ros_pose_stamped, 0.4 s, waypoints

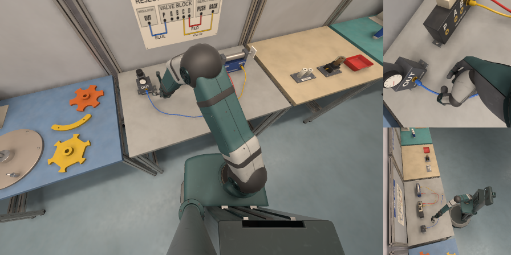R 561 391 945, 17 81 -56, 47 -57 -68, 14, tips 18 26 107, 18 67 108, 6 43 74. Base. Head 0 64. Camera 2 173 1628, 44 0 -90, 0 -100 0
pose: {position: {x: 0.5612, y: 0.3912, z: 0.9447}, orientation: {x: -0.866, y: -0.176, z: -0.188, w: 0.428}}
gripper: {position: 0.0138}
thumb: {thumb_x: 0.0176, thumb_y: 0.0262, thumb_z: 0.1066}
index: {index_x: 0.0176, index_y: 0.0669, index_z: 0.1078}
middle: {middle_x: 0.0063, middle_y: 0.0432, middle_z: 0.0739}
base: {forward: 0.0000, left: 0.0000, turn_left: 0.000}
head: {pan: 0.003, tilt: 1.117}

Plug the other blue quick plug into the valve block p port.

pose: {position: {x: 0.5373, y: 0.2635, z: 0.9458}, orientation: {x: -0.852, y: -0.373, z: -0.176, w: 0.321}}
gripper: {position: 0.0143}
thumb: {thumb_x: 0.0175, thumb_y: 0.0259, thumb_z: 0.1066}
index: {index_x: 0.0168, index_y: 0.0674, index_z: 0.1078}
middle: {middle_x: 0.0063, middle_y: 0.0432, middle_z: 0.0741}
base: {forward: 0.0001, left: 0.0000, turn_left: 0.000}
